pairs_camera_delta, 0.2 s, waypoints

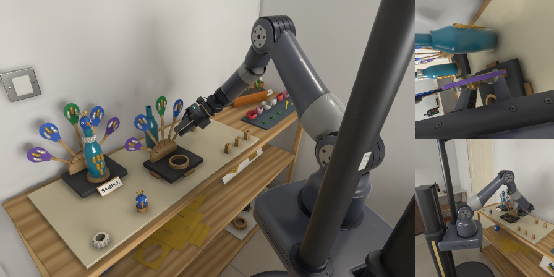R -112 -29 1039, -79 60 10, 39 39 83, 28. Base. Camera 625, 2 -85 -52

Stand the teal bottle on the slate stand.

position x=+6 y=-4 z=+0 rotation rx=+0.0 ry=-0.1 rz=+0.1 | base forward=+0 left=+0 turn_left=+0.0
